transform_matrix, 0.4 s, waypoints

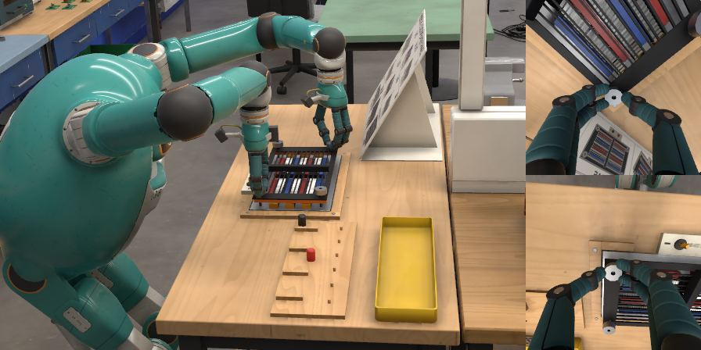R 389 -166 53, 0 0 -100, -4 100 0, 14, tips 0 -19 145, 12 12 146, -12 14 146. L 539 93 53, 0 1 -100, -64 77 0, 15, tips 0 19 144, 12 -13 146, -12 -13 146. Base. Camera 575 -1830 779, -10 92 -39, 100 8 -6
right matrix: -0.999 -0.040 -0.005 0.389 -0.040 0.999 0.000 -0.166 0.005 0.000 -1.000 0.053; gripper: 0.014; thumb: 0.000 -0.019 0.145; index: 0.012 0.012 0.146; middle: -0.012 0.014 0.146
left matrix: -0.772 -0.636 0.000 0.539 -0.636 0.772 0.005 0.093 -0.003 0.004 -1.000 0.053; gripper: 0.015; thumb: 0.000 0.019 0.144; index: 0.012 -0.013 0.146; middle: -0.012 -0.013 0.146
base: 0.000 0.000 0.000

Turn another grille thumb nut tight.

right matrix: -0.987 -0.162 -0.006 0.391 -0.162 0.987 0.000 -0.165 0.006 0.001 -1.000 0.053; gripper: 0.018; thumb: 0.000 -0.021 0.145; index: 0.012 0.014 0.146; middle: -0.012 0.016 0.147
left matrix: -0.693 -0.721 0.000 0.539 -0.721 0.693 0.005 0.093 -0.004 0.004 -1.000 0.053; gripper: 0.019; thumb: 0.000 0.022 0.145; index: 0.012 -0.016 0.146; middle: -0.012 -0.014 0.146
base: -0.001 -0.001 0.000
